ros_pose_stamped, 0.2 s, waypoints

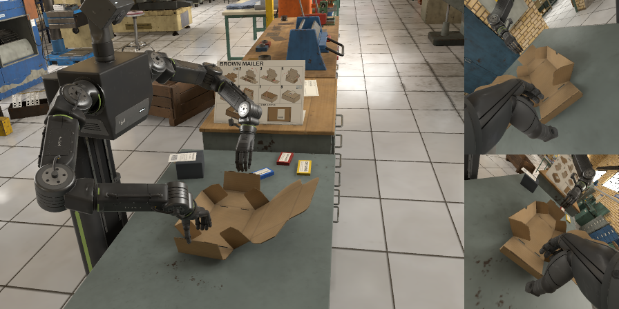R 439 -219 126, 1 -1 -100, -3 100 -1, 57, tips 12 4 105, 17 74 105, 4 74 105, -11 74 103, -23 76 91. L 410 233 126, 0 1 -100, -10 99 1, 57, tips 12 -5 105, 18 -74 105, 4 -74 105, -11 -74 102, -23 -76 91. Base. Camera 1020 -1177 900, -38 82 -43, 92 39 -6
right_pose: {position: {x: 0.4388, y: -0.2187, z: 0.1258}, orientation: {x: -0.015, y: 1.000, z: -0.004, w: 0.003}}
right_gripper: {position: 0.0573}
right_thumb: {thumb_x: 0.0121, thumb_y: 0.0044, thumb_z: 0.1045}
right_index: {index_x: 0.0173, index_y: 0.0742, index_z: 0.1053}
right_middle: {middle_x: 0.0036, middle_y: 0.0743, middle_z: 0.1051}
right_ring: {ring_x: -0.0107, ring_y: 0.0744, ring_z: 0.1025}
right_little: {little_x: -0.0230, little_y: 0.0762, little_z: 0.0913}
left_pose: {position: {x: 0.4100, y: 0.2332, z: 0.1263}, orientation: {x: -0.050, y: 0.999, z: 0.006, w: 0.001}}
left_gripper: {position: 0.0569}
left_thumb: {thumb_x: 0.0123, thumb_y: -0.0045, thumb_z: 0.1045}
left_index: {index_x: 0.0176, index_y: -0.0742, index_z: 0.1052}
left_middle: {middle_x: 0.0037, middle_y: -0.0738, middle_z: 0.1052}
left_ring: {ring_x: -0.0108, ring_y: -0.0745, ring_z: 0.1023}
left_little: {little_x: -0.0234, little_y: -0.0762, little_z: 0.0913}
base: {forward: 0.0000, left: 0.0000, turn_left: 0.000}

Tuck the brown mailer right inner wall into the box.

right_pose: {position: {x: 0.4393, y: -0.2182, z: 0.1268}, orientation: {x: -0.015, y: 1.000, z: -0.001, w: 0.001}}
right_gripper: {position: 0.0568}
right_index: {index_x: 0.0172, index_y: 0.0741, index_z: 0.1054}
right_middle: {middle_x: 0.0036, middle_y: 0.0736, middle_z: 0.1050}
right_little: {little_x: -0.0228, little_y: 0.0758, little_z: 0.0916}
left_pose: {position: {x: 0.4107, y: 0.2329, z: 0.1268}, orientation: {x: -0.050, y: 0.999, z: 0.004, w: 0.000}}
left_gripper: {position: 0.0568}
left_thumb: {thumb_x: 0.0124, thumb_y: -0.0045, thumb_z: 0.1045}
left_index: {index_x: 0.0175, index_y: -0.0737, index_z: 0.1051}
left_middle: {middle_x: 0.0037, middle_y: -0.0739, middle_z: 0.1052}
left_ring: {ring_x: -0.0108, ring_y: -0.0746, ring_z: 0.1023}
left_little: {little_x: -0.0232, little_y: -0.0757, little_z: 0.0917}
base: {forward: -0.0001, left: 0.0000, turn_left: 0.000}
